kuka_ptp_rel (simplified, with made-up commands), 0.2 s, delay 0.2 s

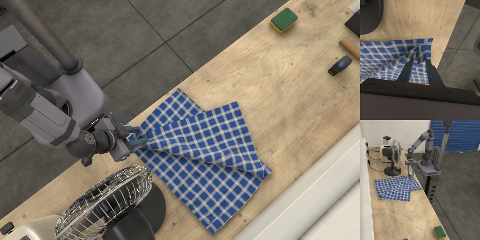R joints -13 -7 141 40 44 -100, 308 184 45, 5 47 -88, -100 9 -1, 39. Torso joints 755. Camera 536 183 926, -20 16 -97, 63 78 0

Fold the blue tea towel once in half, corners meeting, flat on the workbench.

PTP_REL {A1 -3.78, A2 -2.23, A3 -2.25, A4 -4.05, A5 0.47, A6 10.81}
GRIP(44.4)
